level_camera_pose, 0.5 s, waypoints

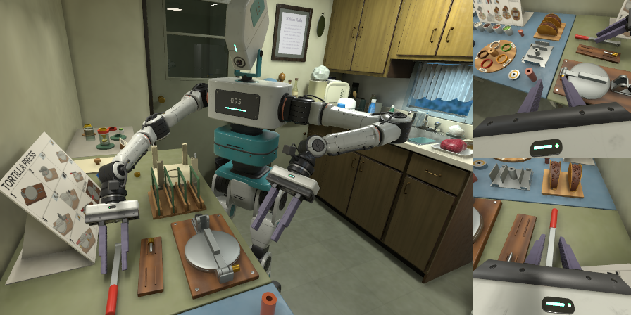R -285 520 502, 22 70 -67, -95 0 -31, 36. L 96 405 529, -49 70 -52, -74 -1 67, 50. Base. Camera 1398, 2 37 93, 100 -5 0
R429630376522570433405500469036 L524601382451570448426499567050 B500500500

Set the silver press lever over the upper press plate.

R429631375522571433405500469000 L524601382452570448426499567050
